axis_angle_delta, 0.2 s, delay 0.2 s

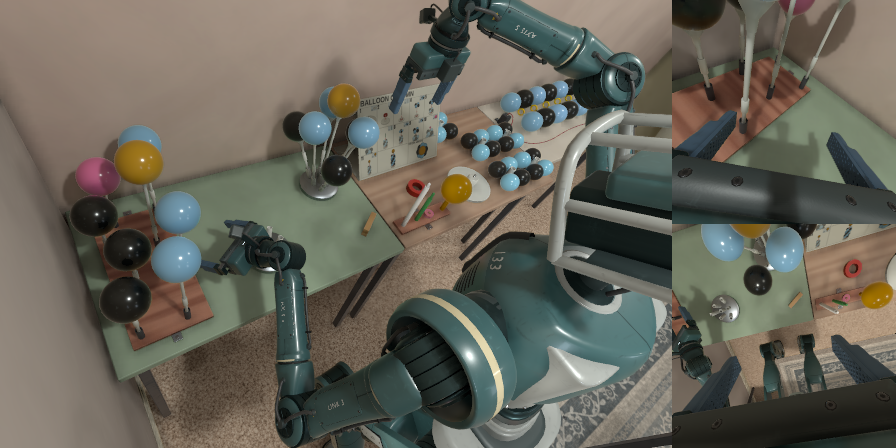R 477 -54 469, 0 0 -100, 0 -100 0, 110. L 521 357 116, 72 45 -53, 56 -82 7, 110. Base. Camera 43 534 908, 41 -47 -78, -51 -83 23

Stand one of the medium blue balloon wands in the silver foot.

right position: 0.0 0.0 0.0
left position: -2.7 3.5 -1.8; rotation: 0.82 -0.03 0.57 6.8
base: 0.0 0.0 0.0
